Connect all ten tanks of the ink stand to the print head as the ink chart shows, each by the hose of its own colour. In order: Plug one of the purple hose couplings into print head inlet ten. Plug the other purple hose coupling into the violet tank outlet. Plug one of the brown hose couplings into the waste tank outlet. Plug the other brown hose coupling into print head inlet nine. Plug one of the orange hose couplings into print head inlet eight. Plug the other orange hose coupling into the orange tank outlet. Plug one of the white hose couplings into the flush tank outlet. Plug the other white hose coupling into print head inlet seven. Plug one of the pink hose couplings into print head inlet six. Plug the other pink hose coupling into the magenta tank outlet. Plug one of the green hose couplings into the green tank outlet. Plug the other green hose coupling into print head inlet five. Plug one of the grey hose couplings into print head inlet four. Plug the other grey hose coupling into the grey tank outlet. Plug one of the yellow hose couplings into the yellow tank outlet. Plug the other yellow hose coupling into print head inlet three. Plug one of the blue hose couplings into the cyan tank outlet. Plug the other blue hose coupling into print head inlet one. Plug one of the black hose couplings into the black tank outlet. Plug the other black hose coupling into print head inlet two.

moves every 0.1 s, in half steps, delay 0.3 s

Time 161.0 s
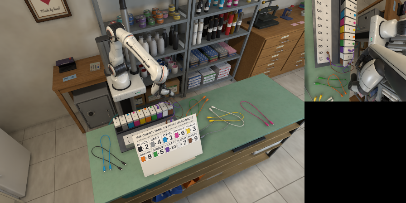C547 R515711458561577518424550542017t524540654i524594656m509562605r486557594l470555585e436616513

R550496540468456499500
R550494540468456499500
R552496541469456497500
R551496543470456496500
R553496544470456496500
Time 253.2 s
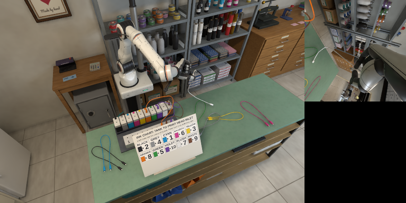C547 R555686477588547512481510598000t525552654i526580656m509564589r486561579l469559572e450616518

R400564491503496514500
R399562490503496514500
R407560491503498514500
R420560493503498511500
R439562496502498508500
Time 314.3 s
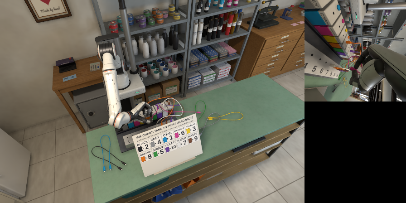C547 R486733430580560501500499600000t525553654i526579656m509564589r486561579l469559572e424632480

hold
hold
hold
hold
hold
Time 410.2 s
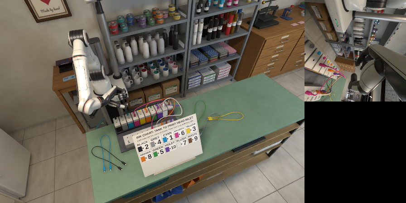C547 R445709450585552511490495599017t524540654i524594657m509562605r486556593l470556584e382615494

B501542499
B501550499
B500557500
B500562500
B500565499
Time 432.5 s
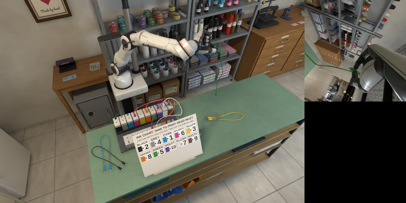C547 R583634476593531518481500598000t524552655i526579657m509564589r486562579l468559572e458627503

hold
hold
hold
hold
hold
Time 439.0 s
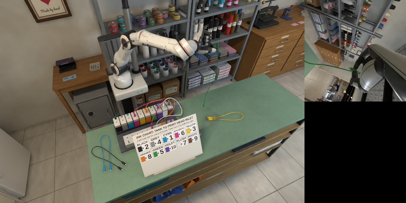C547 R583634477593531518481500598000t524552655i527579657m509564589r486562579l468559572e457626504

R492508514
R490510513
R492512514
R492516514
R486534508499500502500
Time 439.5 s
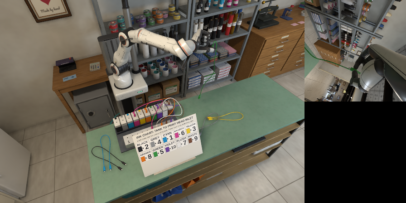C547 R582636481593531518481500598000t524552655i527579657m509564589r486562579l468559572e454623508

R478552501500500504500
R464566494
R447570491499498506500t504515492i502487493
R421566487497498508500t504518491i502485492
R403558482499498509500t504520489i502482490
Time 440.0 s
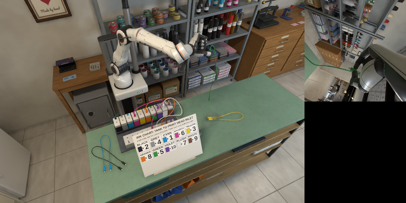C547 R579645483593532517482500598000t524552655i527579657m509564589r486562579l468559572e451621510

R395558480500500512500t504522487i503480488
R398562482499498513500t505524486i503478486
R402568484498498515500t505525485i499476484
R403572482498498515500i502477484
R404570480499498513500i504477486
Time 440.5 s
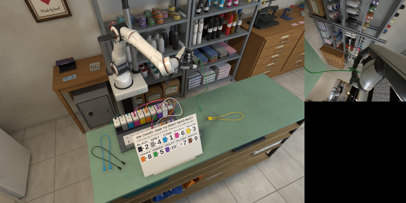C547 R558663479592537517482500598000t525552655i532579658m509564589r486562579l468559572e441616514

R404572480498498515500
R406572481498498515500
R404574480498498515500
R402574479498500515500
R402572479498500515500
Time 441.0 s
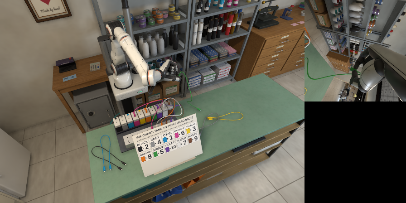C547 R532682473588546516482500598000t525552655i527578658m509564589r486562579l468559572e434614515

R401568481499498513500
R401568481499498513500
R410566482497500512500
R421566484498500511500
R442566487499500509500
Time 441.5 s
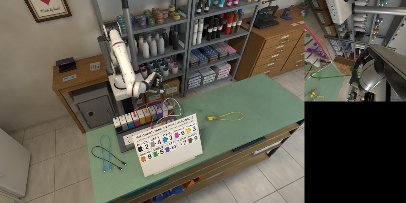C547 R505703468583554515482500598000t525552655i527578658m509564589r486562579l468559572e430615512

R460564492
R479556496499500506500
R491542499499500506500
R498522499t503526486i504475484
R499506502
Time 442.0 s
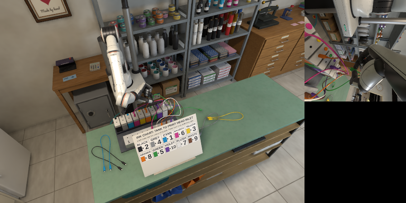C547 R487721464579559515482500598000t525552655i527578658m509564589r486562579l468559572e427617505

R499498502t503524487i504477485
R499498502t502520489i503480488m500501499r499500499l500501499
Rt502516492i503484491m500501497r499501498
Rt502513493i502487492m500501498
Rm500499500r500500499l501500500
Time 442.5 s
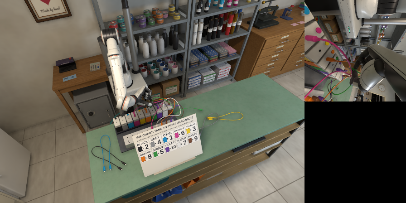C547 R486727464578561515482500598000t524552656i527578658m509564589r486562579l468559572e428619502

Rr500499501l501499501
hold
hold
hold
hold
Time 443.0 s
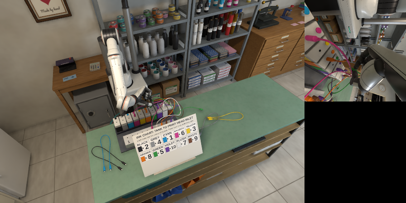C547 R486727464578561514482500598000t524552656i526578658m509564587r485562578l468560571e428619502

hold
hold
hold
R501514503502500497500
R501530503503500495500
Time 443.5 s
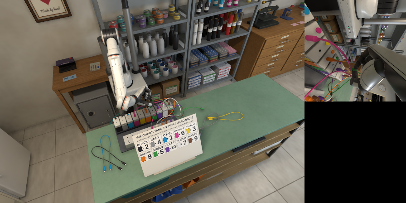C547 R486727464578561514482500598000t524552656i526578658m509564588r485561579l468559572e428619502

R500544500507502493500t503515493i503486492m500500501
R499548502508504491500
R501552503508502491500t502514493
R501548503506502494500t503516492i503485491
R499538502502502497500
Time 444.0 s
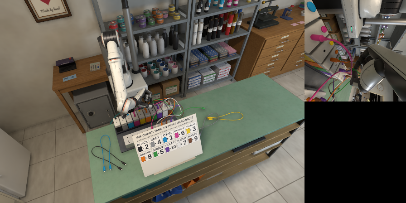C547 R487732464580558516482497598000t524552656i526578658m509564588r485561579l468559572e429621496

R498526503
R498518503t502519490i500482489
R499512502500500500500t502515493i499486492
R497508501t502513493i499487492
R499508502t503516492i501484491
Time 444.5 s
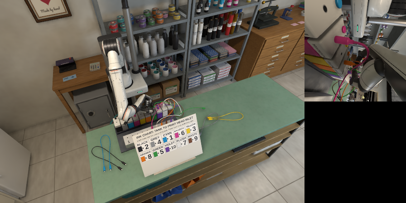C547 R487744465583553518483494598000t524552656i530578658m509564588r485561579l468559572e430628486

R497506501t504518491i502482489
R494504501t505521489i504480488
R490504501t506523488i505478486
R487504499t506525486i505476484
R483504497t507526486i505475483
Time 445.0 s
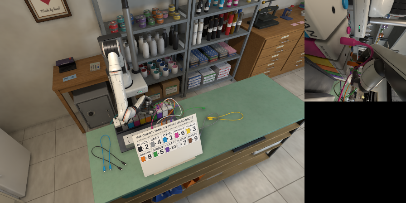C547 R487746464583553518483493598000t521552655i526578658m509564588r485561579l468559572e430629485

R482504498t507526485
R487506499
R494508501
R497506501
hold
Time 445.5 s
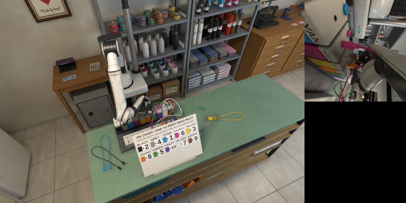C547 R485746464583553517484493598000t521553655i526579659m509564589r485561579l468559572e429629485

hold
hold
hold
hold
hold
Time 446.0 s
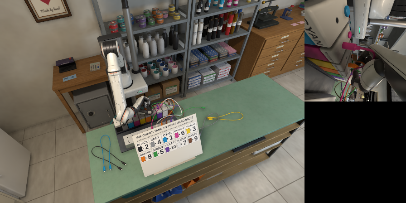C547 R484746464583553517484493598000t521553655i526579659m509564588r485561579l468559572e429630484

hold
R497506501
R497510501
R497512501
R497514501
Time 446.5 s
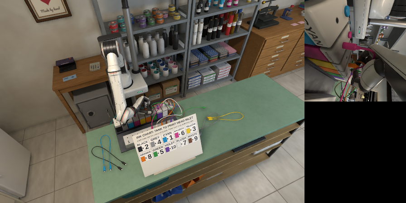C547 R484746464583553517484493598000t521553655i526579659m509564588r485561579l468559572e429630484

R499516502
R500514500
R500516500
R500518500
hold
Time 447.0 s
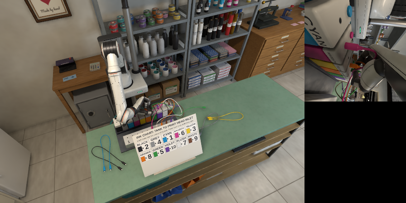C547 R485748464583553517484493598000t521553655i526579659m509564588r485561579l468559572e429630484

hold
hold
hold
hold
R502506501t507522488i505477484m500499502r500500501l501499501
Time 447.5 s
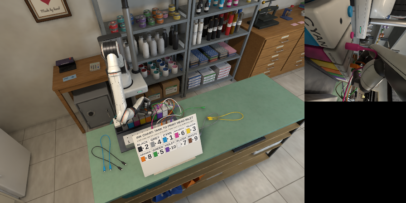C547 R484748464583553517484493598000t520553655i526580659m509564588r485561579l468559572e429631483

R499498502t506508495i502491491m500499507r500500504l501498505
R499494502t504493500i499508497m500500511r500497511l502497510
R496490500t503486502i498514498m500498514r500496512l501498507
R488480500t502484503i498515500m500499512
R482470498t501487501m500498508r500499504l500500502
R482458498t501494498i499505500m500500504r500500502l500500502
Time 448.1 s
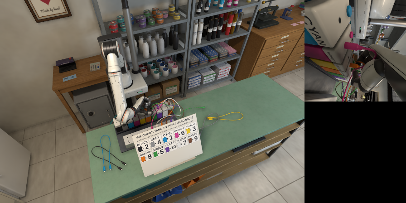C547 R485748464583553517484493598000t523552654i526581656m509563594r486560584l469557576e429630484

R484446499t500500498i500501500m500500501l501500502
R486426500t500503499i500498500m500501499r500500501l501500502
R486408500l501500502
R490398501
R493398500t500501500l500499501
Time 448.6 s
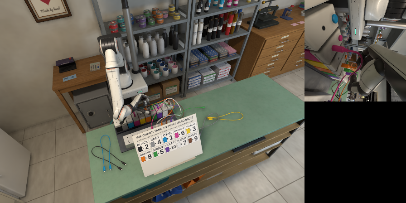C547 R481738463583553517484494598022t524536655i524596656m509561607r486557593l469556582e427626489

R497412501
R500436500
R502466501
hold
R502498501501500498500
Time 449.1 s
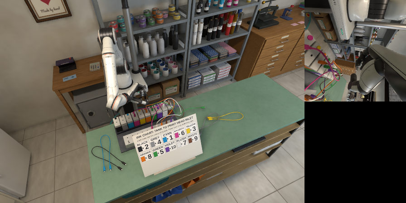C547 R478713462583554517484494599018t525539655i524594656m509562605r486557594l469555584e424617504

hold
R499500502
hold
hold
R522500506497496501500
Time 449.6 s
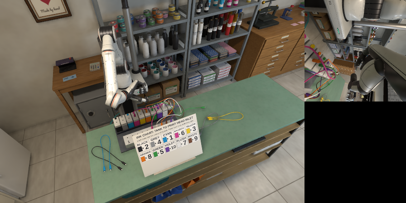C547 R479708462583553517484494598018t525539655i524594656m509562605r486557594l469555584e424617506

R545498511494490501500
R558498513484478507500
R561496512473466509500
R561494512466460509500
R556496511464460508500
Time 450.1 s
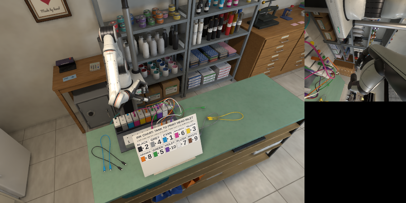C547 R483709463582554519480495598018t525539655i524594656m509562605r486557594l469555584e425617506

R555494513464462508500
R554494515464462508500
R553494514463462507500
R553496514464462506500
R553496514464462506500
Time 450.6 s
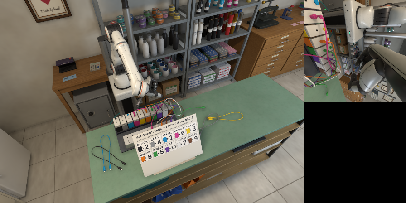C547 R499709467568568528447519582018t525539655i524594656m509562605r486557594l469555584e434616510

R552496515462462505500
R552494515463462503500
R552496515463462503500
R552496515462462500500
R551496517462462500500
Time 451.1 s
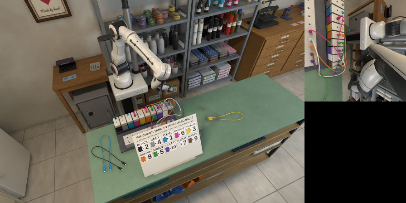C547 R513709470553581525420538546018t525539655i524594656m509562605r486557594l469555584e440615518

R551498517462462500500
R551500517463462498500
R551500517463460498500
R551498517464460497500
R553498517464460497500
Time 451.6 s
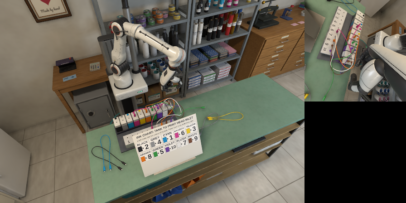C547 R527709474544589513411545499018t525539655i524594656m509562605r486557594l469555584e443614525

R553500517465460495500
R555500518465460495500
R555502518466460493500
R558504517466458493500
R558508517468456494500
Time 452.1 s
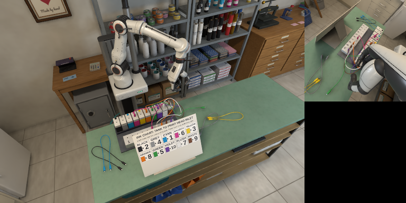C547 R543710478543590501421538451018t525539655i524594656m509562605r486557594l469555584e444614531

R560516516470456495500
R562528515472456497500
R558548513475454499500
R550568510477452502500
R532592506480450506500
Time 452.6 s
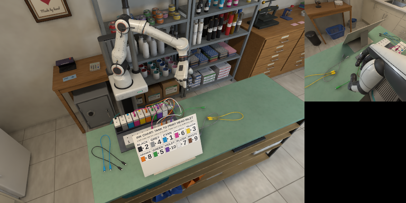C547 R560712482548587493450521416018t525539655i524594656m509562605r486557594l469555584e446614535

R514608500485452509500
R505622496492456514500
R503624495496464514500
R505612496499476509500
R507598497500488504500
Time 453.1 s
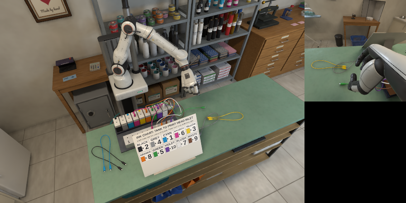C547 R573732485546589498493501400018t525539655i524594656m509562605r486557594l469555584e456618534

R507578497
R504560498500500500500
R499532497
hold
R495498497
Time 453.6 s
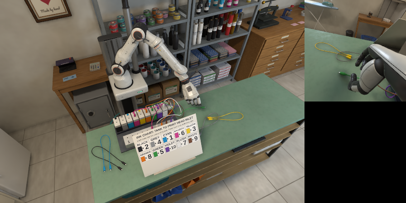C547 R575760486538592506515500401018t525539655i524594656m509562605r486557594l469555584e471627529

hold
hold
hold
hold
hold
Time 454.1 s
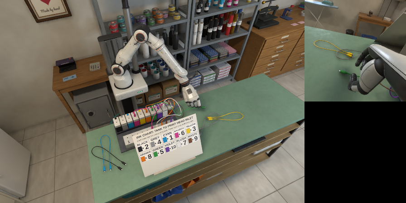C547 R576764485538592506514500401018t525539655i524594656m509562605r486557594l469555584e474629528

hold
R519512500500504504500t499501500
R540526504498508511500t500504498i501495498m500500498r500500498l501501499
R550536507498508515500t500501500i500498500m499500500r501500500l501500500
R543538506499508513500t500503499i500497499m499500500r500500499
R528536504499506509500t501509498i502491497m500500497r500501497l500500498
R514532504t500499500i500500501m500500501r499500500l500500501
R506522501t501504499i501495499m500500499r500500499l500500499
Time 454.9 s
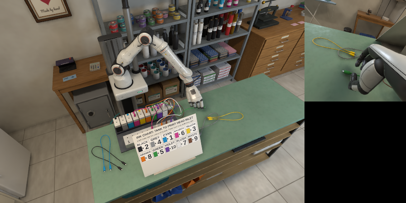C547 R582770486532595503510500400014t524542654i525591655m509562604r486557593l470556584e482636529

R500514500t500496502i499504502m500500503r500500502l500500502
hold
R497500501
Rr500500501
hold
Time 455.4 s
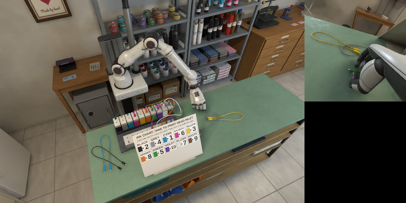C547 R587778486528596502507500400008t525545653i525588655m509562604r486557592l470555584e489644529

Rt500505500i500498500l501500500
R497500501t500506500i500495500
R497502501
Ri500495500
R500500500t500502500i501495500
Ri501495500
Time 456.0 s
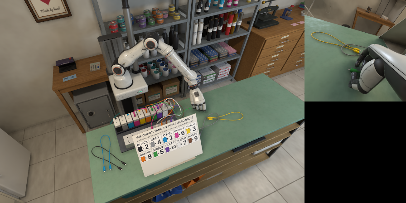C547 R587778486528596502507500400008t525546655i525589656m509562605r486557594l470555585e489644529

Rt500503500i501495500
Rt499503500i500495500
Rt499504500i500495500
R497498501t500499500i500499500
Rt501503498i501496497m500500498r500500498l500500498
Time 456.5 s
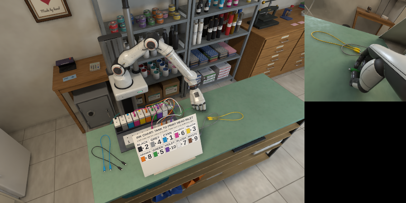C547 R587779486528596502507500400000t525550655i526582657m509561605r486557594l470556585e489644529

R497498501t501504497m500500497r500500497l500500497
Rt501507497i501494497m500500496r500500496l500500497
Ri501493497m500500496r500501496l500501497
Rt500508497m500500496r500501496l501501497
R497494501i501492496m500500496r500501496l501501497
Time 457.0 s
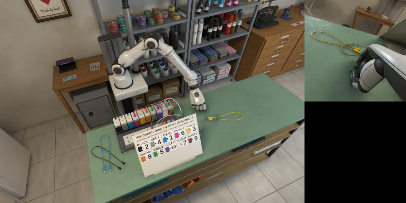C547 R587779486528596502507500400000t525551655i526579657m509562604r486557592l470556583e489644529

R497482501t500509496m500500496r500501496l501501497
R497464501t501509496i502491496m500500496r500501496l500501497
R497442501t501510495i502490495m500500496l500501497
R497424501t501511495m500501496r499501497l500501497
R497404501i502489494r499501497
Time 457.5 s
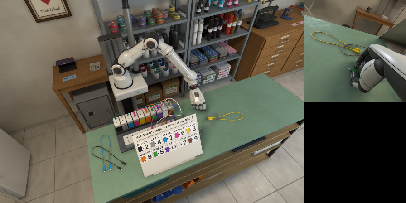C547 R587778486528596502507500400000t525551655i526579657m509562597r486558586l470557578e489643529

R497388501500502500500t501512495m500501498
R497378501502508497500t501512494i502488493r500501499
R496374500505514492500t501513494m500500501r500500501
R491372499509522485500t501513493i502487493l501500501
R486376496512528481500t501514493m500500502l501499501
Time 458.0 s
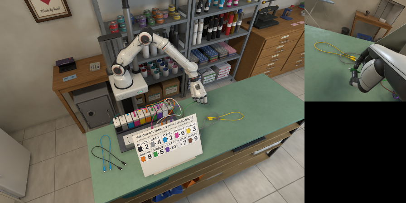C547 R587756486529596501507500400000t525551655i527579657m509563592r486560582l469558574e479633531

R469382485516534482500i503486492r500500501
R450394474521540485500t501515492
R427422462524544491500t501516492i502485491
R414452456525546497500
R410476451527548498500t502517491i502484490
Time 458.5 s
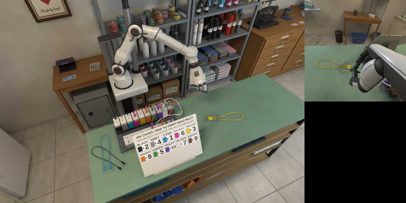C547 R584723485543590502485509402000t525551655i527579657m509563594r486559583l470558575e463621533

R412490452528548501500
R415498455529548502500
R417500456529548502500t502518490i503482489m500500499r500501499l500501499
R421500456529546502500
R423500457529546502500t502520490
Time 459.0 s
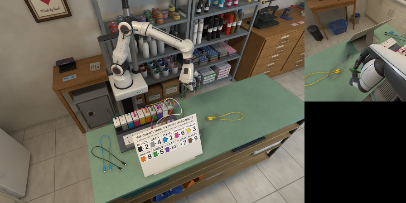C547 R563710474549587503447532421000t525552655i527579657m509563594r486559583l470558575e451616530

R423500457529546502500
R425500461531546500500t502521489i504480488m500500499r499500499
R427500462531546500500
R427502462530544497500t503522488i505479487m500501498r500501498l500500499
R427502462530544497500
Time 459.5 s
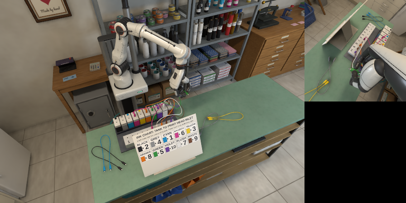C547 R543710462551586504421548462000t525552655i526579657m509563593r486560582l469559575e446615525

R427502462530544497500t503523487i504478486
R429500463531544496500
R429502466531544496500
R428500465532544494500t503524486i505477485m500500499r499500499l501501499
R428500465530544493500
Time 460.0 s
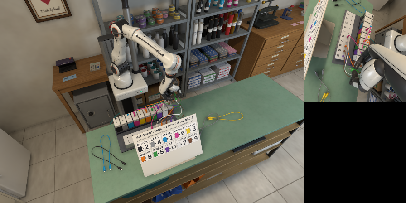C547 R524710452556583506417555512000t525552655i526579657m509564591r486561581l469559574e442615519

R428502465530542490500
R429502466530542490500
R426502464530542490500
R426502464531542488500
R425504465530542486500
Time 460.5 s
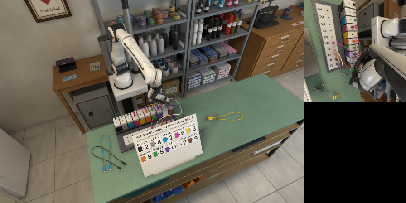C547 R506710442563577504436549559000t525552655i526579657m509564590r485561580l469559573e437617510

R423506464530542486500
R422516463532542487500
R429528466532540487500
R453560478536532487500
R479588492539524487500
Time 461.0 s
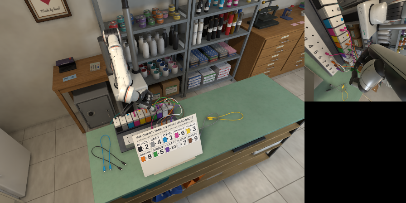C547 R487711431572569498472532590000t525552655i526579657m509564590r485561580l469560573e430619501

R495600497530514490500
R499588502515506495500
R500568504506502499500
R500550504
R499528502
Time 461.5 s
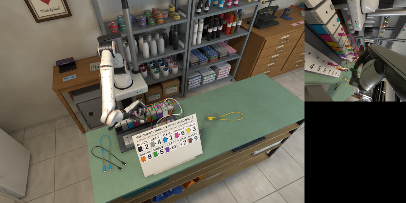C547 R477728426579562499500502600000t525552655i526579657m509564590r485561580l469560573e424631482

hold
hold
Rt502521488i504480487m500500498r500501498l500500499
Rt501516491i503484490m500501497r500501497l500501498
Rt500512494i502488493r500502497
